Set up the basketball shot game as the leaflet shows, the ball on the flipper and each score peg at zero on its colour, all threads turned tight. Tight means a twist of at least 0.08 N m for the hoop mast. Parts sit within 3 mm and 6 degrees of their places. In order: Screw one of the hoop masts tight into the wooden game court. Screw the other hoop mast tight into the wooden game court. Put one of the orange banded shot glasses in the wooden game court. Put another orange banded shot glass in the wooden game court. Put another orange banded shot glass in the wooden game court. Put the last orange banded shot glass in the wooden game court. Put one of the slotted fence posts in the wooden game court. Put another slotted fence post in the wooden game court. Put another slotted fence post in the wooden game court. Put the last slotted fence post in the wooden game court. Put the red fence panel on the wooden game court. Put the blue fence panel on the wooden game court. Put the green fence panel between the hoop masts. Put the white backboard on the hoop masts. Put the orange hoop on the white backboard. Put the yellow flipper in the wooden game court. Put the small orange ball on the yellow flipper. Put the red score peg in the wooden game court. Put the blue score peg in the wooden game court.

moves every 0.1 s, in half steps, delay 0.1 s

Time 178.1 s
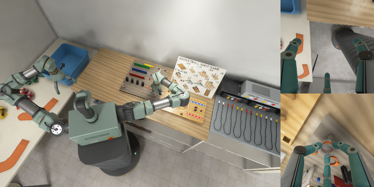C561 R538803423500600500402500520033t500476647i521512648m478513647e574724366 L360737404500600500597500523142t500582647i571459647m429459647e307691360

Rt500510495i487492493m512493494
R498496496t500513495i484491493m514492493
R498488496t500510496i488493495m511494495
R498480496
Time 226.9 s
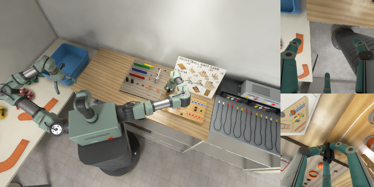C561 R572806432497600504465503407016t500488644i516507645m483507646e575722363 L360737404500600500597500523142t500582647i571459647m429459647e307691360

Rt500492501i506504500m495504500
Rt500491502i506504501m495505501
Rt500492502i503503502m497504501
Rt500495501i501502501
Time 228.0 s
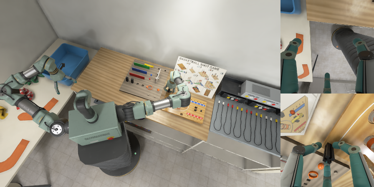C561 R572807432497600504465503407035t500475646i522512646m478513646e575722363 L360737404500600500597500523142t500582647i571459647m429459647e307691360

R499446498
R498424496
R490406498
R478390505
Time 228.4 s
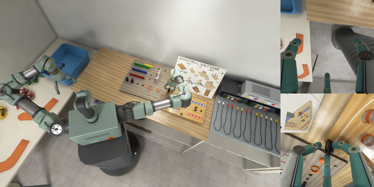C561 R572798432497600504465503407035t500474646i522512646m478513646e575719362 L360737405500600500597500523142t500582647i571459647m429459647e307691360

R464400509500506500500e500500500
R453430513498520501500
R445466515498532501500
R437488517498542501500
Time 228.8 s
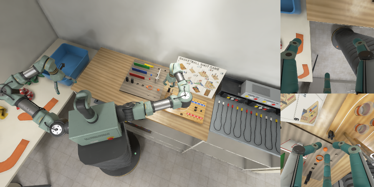C561 R565783434497600504456502410035t500474646i522512646m478513646e575719362 L360737404500600500597500523142t500582647i571459647m429459647e307692360

R429496519498546501500
R419500522498548501500
R411502523498546501500
R407504525498546501500
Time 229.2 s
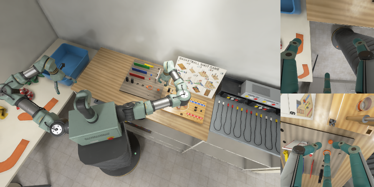C561 R555783437498600504436501423035t500474646i522512646m478513646e574722366 L360737405500600500597500523142t500582647i571459647m429459647e307691360

R407504525498546501500
R410504526498548501500
R410504526498548501500
R409502524498546501500
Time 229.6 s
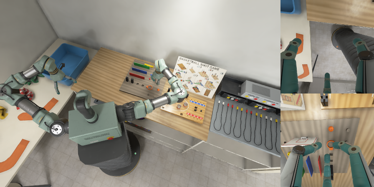C561 R537784442499600503416500446035t500474646i522512646m478513646e570731378 L360737405500600500597500523142t500582647i571459647m429459647e307691360

R409502524498546501500
R409502524498546501500
R409504524498548501500
R409504524498548501500
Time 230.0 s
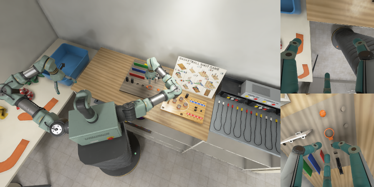C561 R522785447499600502404499471035t500474646i522512646m478513646e563738389 L360737405500600500597500523142t500582647i571459647m429459647e307691360

R409504524498546501500
R410504526498546501500e441526573
R410504526499546498500e442514570
R410504526499548498500e439504570
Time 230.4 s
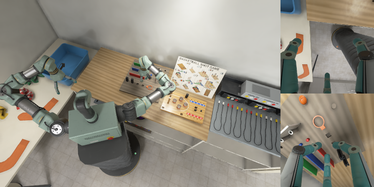C561 R509786450499600501400499494035t500474646i522512646m478513646e557743397 L360737405500600500597500523142t500582647i571459647m429459647e307691360

R409502524499546498500e441500564
R409502524500546500500e436494564
R417508522500542500500e441500555
R433518519500536500500e449502544
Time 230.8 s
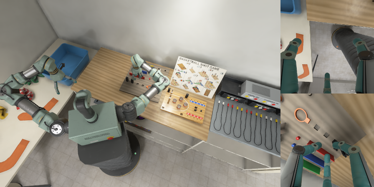C561 R494787455500600500402500522035t500474646i522512646m478513646e547743408 L360737404500600500597500523142t500582647i571459647m429459647e307691360

R455526512500524500500
R478530505
R493528499501504502500
R498520496
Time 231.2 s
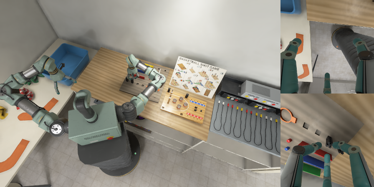C561 R486792457500600500406500535035t500474646i522512646m478513646e540745413 L360737405500600500597500523142t500582647i571459647m429459647e307691360

hold
hold
R499498498500500500500
hold
hold
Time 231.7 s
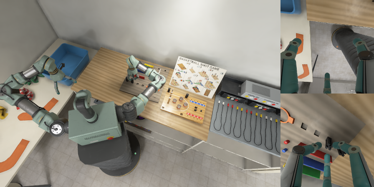C561 R486794457500600500406500535035t500474646i522512646m478513646e540746413 L360737404500600500597500523142t500582647i571459647m429459647e307691360

hold
R501508497
R499522498
R499540498
R499550498
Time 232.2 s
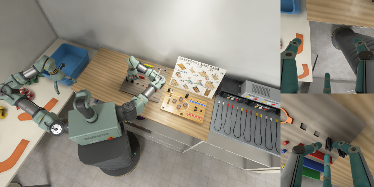C561 R486796457500600500406500535035t500474646i522512646m478513646e540747413 L360737404500600500597500523142t500582647i571459647m429459647e307691360

R499550498
R499542498
R499526498
hold
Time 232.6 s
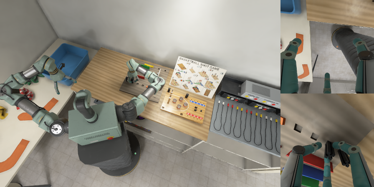C561 R486805457500600500406500535035t500474646i522512646m478513646e539751412 L360737405500600500597500523142t500582647i571459647m429459647e307691360

hold
hold
Rt500504500i497499500m503498500
Rt500512500i490495500m510494500
Rm510494500
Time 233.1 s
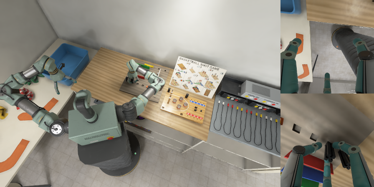C561 R486806457500600500406500535032t500476646i521512646m479512647e539752412 L360737404500600500597500523142t500582647i571459647m429459647e307691360

Rt500510500i490494500m510495500
Rt500500499i497498498m504499498
Rt500502497i492497495m508497494
Rt500505495i488494491m513494491
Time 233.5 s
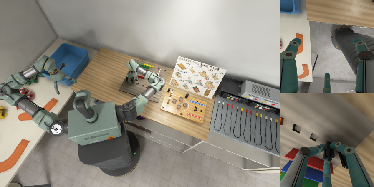C561 R486806457500600500406500535017t500486646i516507647m484508647e539752412 L360737404500600500597500523142t500582647i571459647m429459647e307691360

hold
hold
Rt500504498i488496494
R501496497i488497495
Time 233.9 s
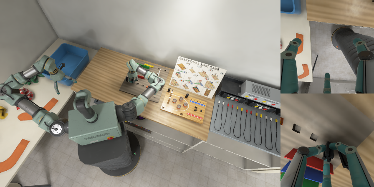C561 R486806457500600500406500535014t500488644i516506645m485506645e539752412 L360737405500600500597500523142t500582647i571459647m429459647e307691360

R501488497m512496494
R501478497
R501470497
R501468497
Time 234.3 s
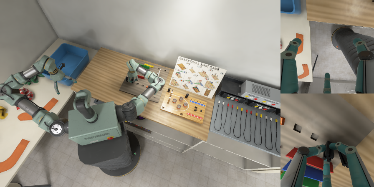C561 R486804457500600500406500535014t500488644i516506645m485506645e539752412 L360737404500600500597500523142t500582647i571459647m429459647e307691360

R501476497
hold
hold
Rm513497494
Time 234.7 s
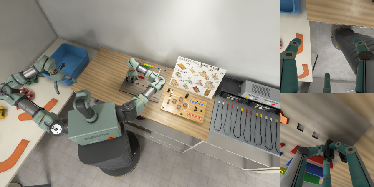C561 R486801457500600500406500535014t500488644i516506645m485506645e540750412 L360737404500600500597500523142t500582647i571459647m429459647e307691360

hold
R500496496t500503499
R504488491500496500500
R514482479500492500500i487497494
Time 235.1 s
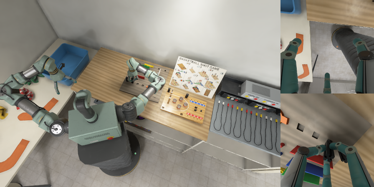C561 R486801457500600500406500535014t500488644i516506645m485507645e540750412 L360737404500600500597500523142t500582647i571459647m429459647e307691360

R536482457500482500500
R559486431500472500500
R579492410500464500500
R589492398500458500500
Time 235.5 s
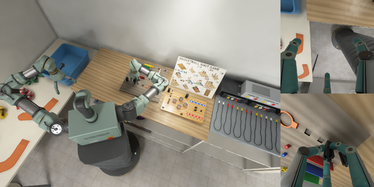C561 R494798448500600500402500522014t500488644i516507645m485507645e550746404 L360737405500600500597500523142t500582647i571459647m429459647e307691360

R594494393500456500500
R594492393500456500500
R593492392498456501500
R593492392498456501500
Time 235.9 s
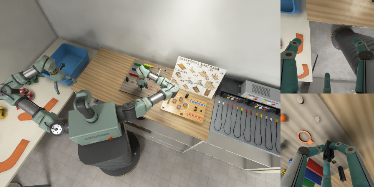C561 R509798433500600501400500499014t500488644i516507645m485507645e562741391 L360737404500600500597500523142t500582647i571459647m429459647e307691360

R593492392498456501500
R591492392500454500500
R586492397500454500500i487498494
R582492402500452500500
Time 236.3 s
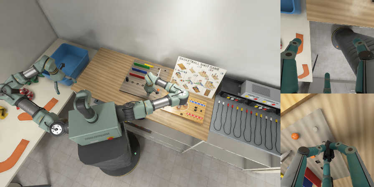C561 R527797413499600500405500469014t500488644i516507645m485507645e574721364 L360737404500600500597500523142t500582647i571459647m429459647e307691360

R575494410500452500500e505414396
R571494414499454498500e498424404
R572494409500462500500e489428400
R578492399499470498500e481422393
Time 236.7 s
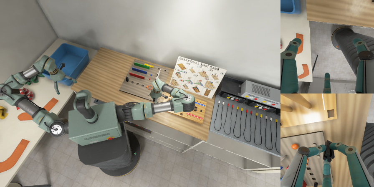C561 R540796399500600500416500445014t500488644i516507645m485507645e575706346 L360737404500600500597500523142t500582647i571459647m429459647e307691360

R585492391500472500500
R588492392500468500500
R599492408500462500500
R612492429499460498500
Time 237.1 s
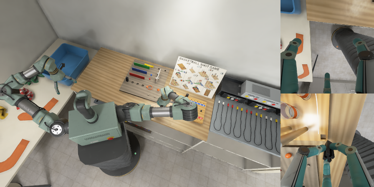C561 R553796383499600500426500433014t500488644i516507645m485507645e571696331 L360737404500600500597500523142t500582647i571459647m429459647e307692360

R626492453499458498500m514497494e482476460
R634494467501458497500e492494475
R637494479501458497500e500508487
R637494481501460497500e506518495
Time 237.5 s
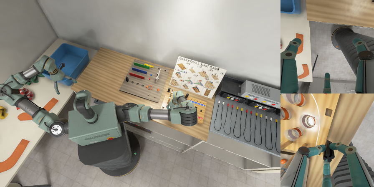C561 R574795375500600500444500417014t500488644i516507645m485507645e568691322 L360737405500600500597500523142t500582647i571459647m429459647e307692360

R621502485501466497500e513526507
R599512487501472497500
R562524493501482497500
R531528495
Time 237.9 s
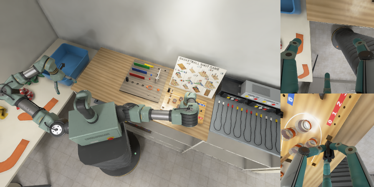C561 R596797373501600501461501408014t500488644i516507645m485507645e570695322 L360737404500600500597500523142t500582647i571459647m429459647e307691360

R506524499
R499514498m514497493
hold
R498500496
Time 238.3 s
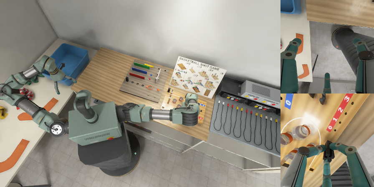C561 R597800374501600501463501407014t500488644i516507645m485507645e571697324 L360737405500600500597500523142t500582647i571459647m429459647e307691360

hold
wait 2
R495498496
R491498496
R490500494
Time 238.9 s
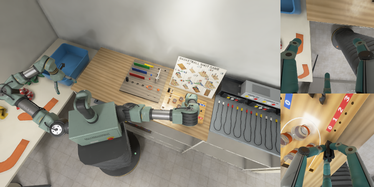C561 R597801374501600501463501407014t500488644i516507645m485507645e571698324 L360737404500600500597500523142t500582647i571459647m429459647e307691360

R493504495502498499500
R495508496
R496510497
R497506499500500500500
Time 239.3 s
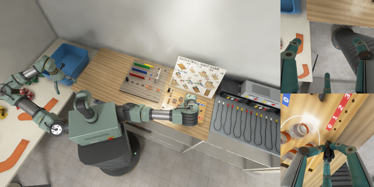C561 R595802373502600502463502407014t500488644i516507645m485507645e571698323 L360737404500600500597500523142t500582647i571459647m429459647e307691360

Ri487498495
hold
Rm515497493
hold
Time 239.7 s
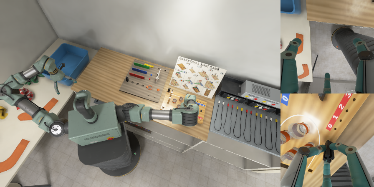C561 R595802373502600501463502407014t500488644i515507645m485507645e571698324 L360737404500600500597500523142t500582647i571459647m429459647e307691360

Rt500502499
R501496497
R501492497
R501492497501500502500
hold
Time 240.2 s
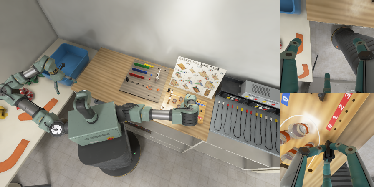C561 R595802373502600501463502407014t500488644i516507645m485507645e571698324 L360737404500600500597500523142t500582647i571459647m429459647e307691360

R499494498502500504500i486498494
hold
R498496496502500504500
hold
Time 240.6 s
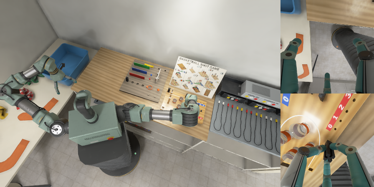C561 R595801373500600502463502407014t500488644i516507645m485507645e571698323 L360737404500600500597500523142t500582647i571459647m429459647e307691360

R498500496
R497502499501500502500
R497506499
R497506499
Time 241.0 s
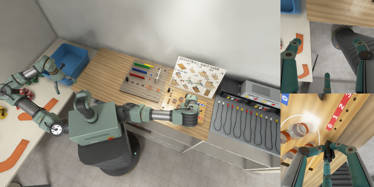C561 R595802373499600502463502407014t500488644i516507645m485507645e571698323 L360737404500600500597500523142t500582647i571459647m429459647e307691360

R498504496
hold
hold
hold
R499508498498502496500
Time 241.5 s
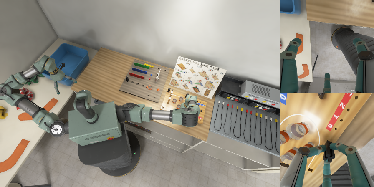C561 R595803373498600502463502407014t500488644i516507645m485507645e571699323 L360737404500600500597500523142t500582647i571459647m429459647e307691360

R497518499495504496500
R497520499
hold
hold
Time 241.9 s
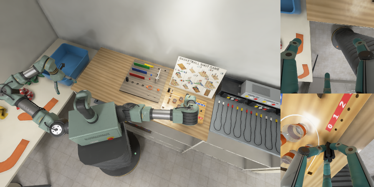C561 R595806373500600500462501408014t500488643i516507645m485507645e572700326 L360737405500600500597500523142t500582647i571459647m429459647e307691360

Rt500501499
hold
Rt500501500i490498496m511497495
Rt500501500i496500499m504499499
Rt500499500i501500500m499501500
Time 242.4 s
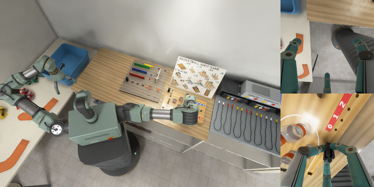C561 R595806373500600500462501408015t500488644i516507645m485507645e572700326 L360737404500600500597500523142t500582647i571459647m429459647e307691360

Rt500498500i502501500m498502500
Rt500497500i503502500m497502500
Rt500496500i503503500m497502500
Rt500492502i504504501m495504501
Rt500491502m497503501
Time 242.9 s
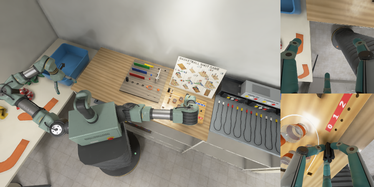C561 R595806373500600500462500408021t500485644i519509645m482509645e572700326 L360737404500600500597500523142t500582647i571459647m429459647e307691360

Rm498503501
R499496498t500495501
Ri501501500m499501500
hold
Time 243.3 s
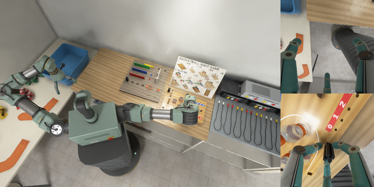C561 R595806373500600500462500408033t500476646i522511646m479512646e572700326 L360737404500600500597500523142t500582647i571459647m429459647e307691360

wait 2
R499494498
R499478498
R499456498
R498430496e485466483
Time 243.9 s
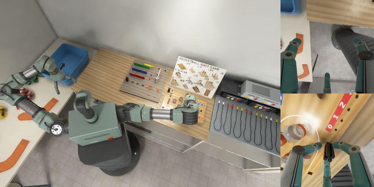C561 R595805373500600500462501408034t500475646i522512646m478512646e572700326 L360737405500600500597500523142t500582647i571459647m429459647e307691360

R494410496e478456475
R478394500e472446472
R454390503e466438473
R419416508e467442479
